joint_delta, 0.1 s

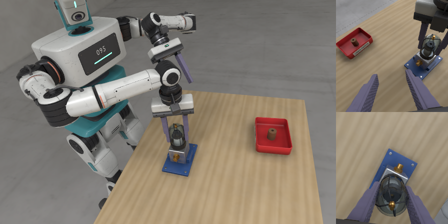R joints 98 21 -94 78 -83 90 -66, 528 -97 118, 0 0 -100, -85 -53 0, 53. L joints 83 39 -64 131 -117 93 63, 463 78 219, 60 -24 -77, -37 -93 0, 58. Torso joints 359. Base. Camera 875 -568 713, -48 61 -63, 84 53 -13

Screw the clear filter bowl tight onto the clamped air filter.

R504498493495508499787487 B500500500
